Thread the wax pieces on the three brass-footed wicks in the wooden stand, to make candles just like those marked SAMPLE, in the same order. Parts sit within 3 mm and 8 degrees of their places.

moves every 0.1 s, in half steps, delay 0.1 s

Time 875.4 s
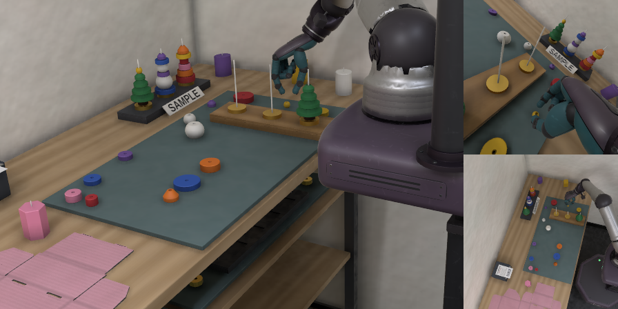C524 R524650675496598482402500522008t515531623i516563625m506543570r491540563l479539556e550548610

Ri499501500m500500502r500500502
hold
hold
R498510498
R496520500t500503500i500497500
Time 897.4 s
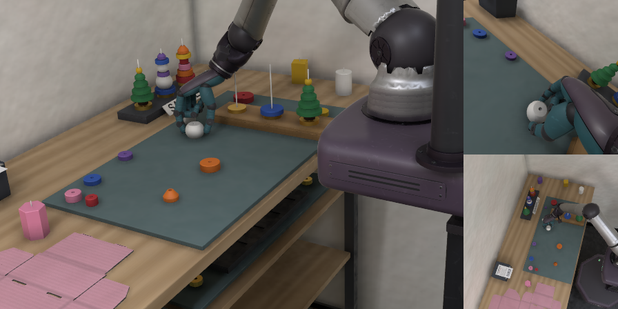C524 R468657639494596474402500522024t515519624i515573625m506543574r490540565l479539559e525542598

R502494500t501508499i501491499m500500497r500500497
R502486500m500500497r500500497l501500498
R504474500m500500497l500500498
R506460499t500509499m500500497r500500497l500500498
R518440502m500500497r500500497l500500498
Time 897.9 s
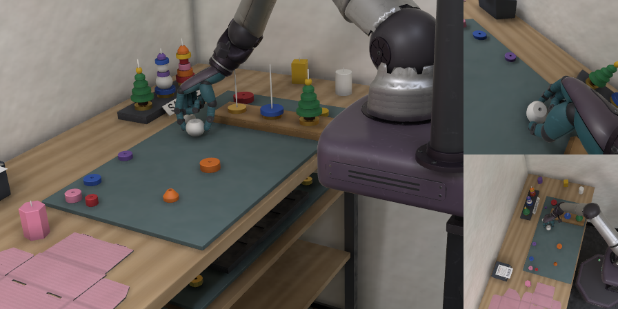C524 R469655639494596474402500522024t515520624i515572626m506543569r490540561l479539555e526541598

R533416507
R551402513m500500497r500501498l500501498e527440467
R568398516
R578404521
R588412522m500501498r499501499l500501499
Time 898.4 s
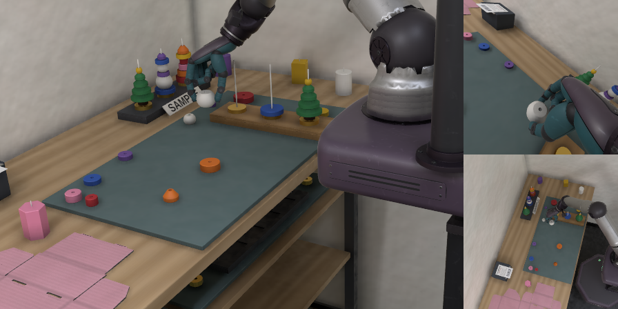C524 R477637642494596474402500522023t515520624i515572626m506543565r491541558l479540552e530530592

R595420525
R601426525
R605434528m500501499r500501499l500501499
R609444528
R603458527
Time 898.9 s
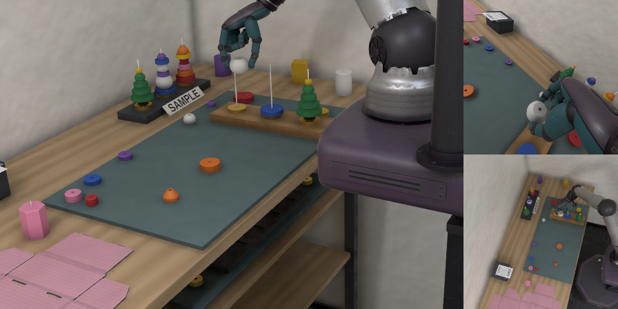C524 R498621647494596474402500522024t515520624i515572626m506545563r490542557l478542551e540521588

R586476522
R560492515
R537506509
R518510502
R508508499
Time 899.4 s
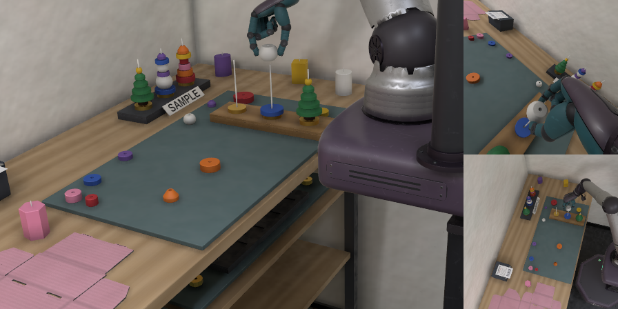C524 R512618651494596474402500522024t515520624i515572626m506545563r490542556l478542551e547520589

hold
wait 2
R500502498
R500506498
R498510498
R500512498
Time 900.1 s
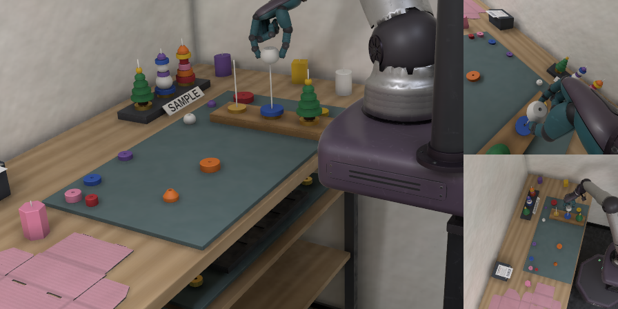C524 R513619651494596474402500522024t515520624i515572626m506545563r490542556l478542551e547520590

R500514498e490508505
R502518498t502509499r500501499
R502524498
R502534498
R500554498
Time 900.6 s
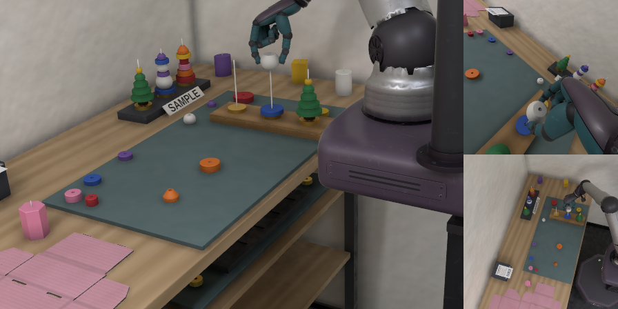C524 R513623651494596474402500522024t516520624i515572626m506545563r490543556l478542551e546522591

R500574498
R502588498
R502588498
R502572498
R502552498
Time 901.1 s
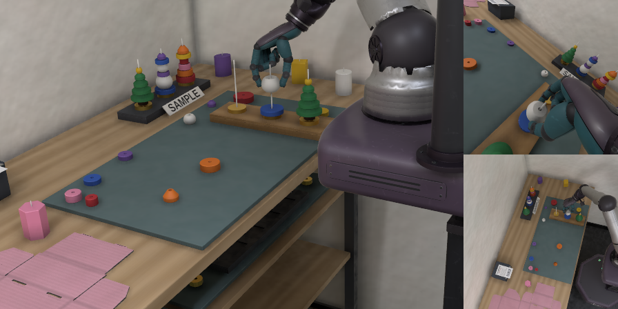C524 R513638651494596473402500522024t516520625i515572626m506545563r490543555l478542551e546529598

R500532498t500508498
R500520496t499506499i500494499
R500510498t500502500i500498500
Rt500499500i500501500
R502500498t501497500i501503500
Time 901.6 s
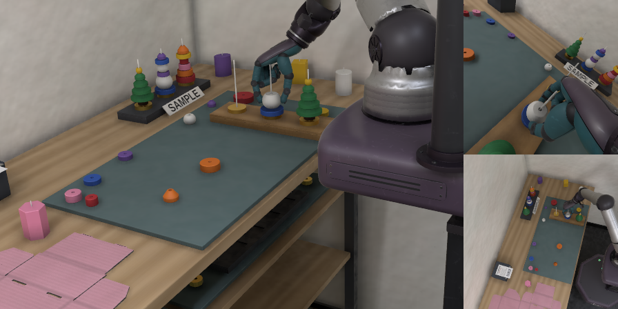C524 R513646651494596474402500522025t516519624i515572626m506545563r490543555l478542551e546534601

Rt500495500i500505500
Rt500492500i500509500m500499505r500498504l500498504
Rt499495500i499506500m500498507r500499503l500499503
Ri500503500m500499508r500498507l501498506
Rm500500506r500499504
